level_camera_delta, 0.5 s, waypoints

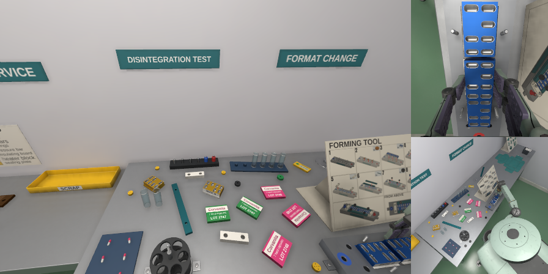R 560 483 243, 0 100 0, -10 0 100, 49. Base. Camera 541, 0 49 87, 100 0 0

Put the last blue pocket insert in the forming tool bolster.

R500520500500500500490 B500500500
